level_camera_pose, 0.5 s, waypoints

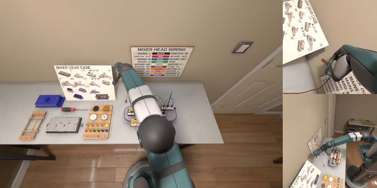R -133 591 537, 7 96 28, -52 -21 83, 0, tips 18 40 107, 19 52 108, 7 45 62. Base. Head 82 58. Camera 855, 0 85 53, 100 0 0
R467648384507596528448479583000t500500500i500500500m500500500 B500500500 E500500

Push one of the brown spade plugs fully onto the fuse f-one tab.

R491661380519590538442479579000t502514491i503487491
